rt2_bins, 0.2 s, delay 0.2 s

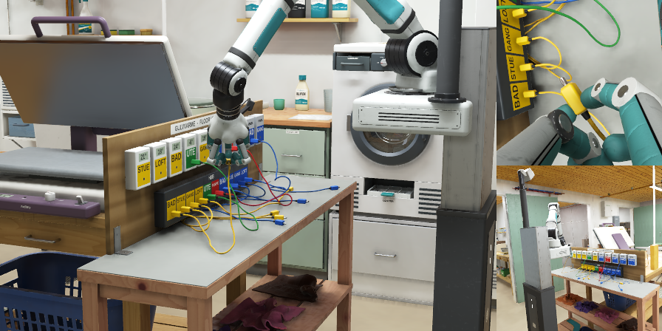R 478 260 210, 21 -45 -87, -37 79 -49, 39, tips 0 28 101, 13 -2 144, 16 22 108, -16 22 108, -12 -1 142. Base. Camera -346 2102 562, 38 -91 -18, -92 -38 0

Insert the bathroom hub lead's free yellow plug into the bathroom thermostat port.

0 135 122 125 127 126 156 193 128 128 128 128 128 128 128 128 128 128 128 128 128 128 128 128 128 128
